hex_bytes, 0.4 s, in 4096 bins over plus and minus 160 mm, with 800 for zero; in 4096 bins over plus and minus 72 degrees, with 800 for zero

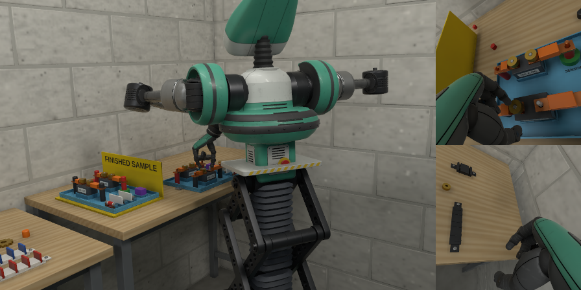R 276 311 1864, 0 100 0, -36 0 93, 24, tips 15 20 124, 15 74 126, 7 44 74, -10 40 66, -22 39 59. L -61 411 1606, 11 99 -2, 96 -11 -27, 22, tips 15 -21 124, 15 -72 125, 7 -43 74, -10 -40 66, -21 -39 60. Base. Camera 502, -1 20 98, 100 3 0

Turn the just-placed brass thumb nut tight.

800800800800800800BF380080080080080080080080080080080080080080080082081084680382C65EC7A800800800800800800800800800800800800800800800800800800
